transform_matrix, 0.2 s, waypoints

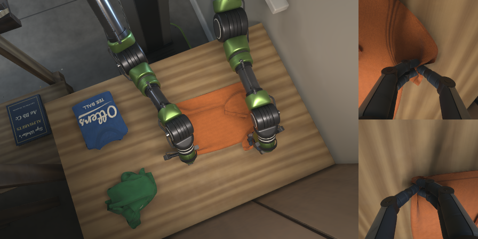R 714 -152 19, 2 0 -100, -100 7 -2, 0, tips 0 -6 145, 12 4 146, -12 4 146. L 798 122 22, 2 0 -100, 100 4 2, 0, tips 0 6 146, 12 -6 147, -12 -7 147. Base. Camera 744 -194 973, -18 8 -98, 43 90 0
right matrix: -0.066 -0.998 0.022 0.714 -0.998 0.066 -0.001 -0.152 0.000 -0.022 -1.000 0.019; gripper: 0.000; thumb: 0.000 -0.006 0.145; index: 0.012 0.004 0.146; middle: -0.012 0.004 0.146
left matrix: -0.040 0.999 0.018 0.798 0.999 0.040 -0.001 0.122 -0.002 0.018 -1.000 0.022; gripper: 0.000; thumb: 0.000 0.006 0.146; index: 0.012 -0.006 0.147; middle: -0.012 -0.007 0.147
base: 0.000 0.000 0.000

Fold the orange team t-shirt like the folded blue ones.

right matrix: -0.066 -0.995 0.075 0.708 -0.998 0.066 -0.008 -0.152 0.003 -0.076 -0.997 0.028; thumb: 0.000 0.018 0.131; index: 0.012 -0.013 0.137; middle: -0.012 -0.014 0.137
left matrix: -0.039 0.997 0.073 0.786 0.999 0.040 -0.008 0.122 -0.011 0.072 -0.997 0.044; thumb: 0.000 -0.019 0.131; index: 0.012 0.013 0.137; middle: -0.012 0.013 0.137
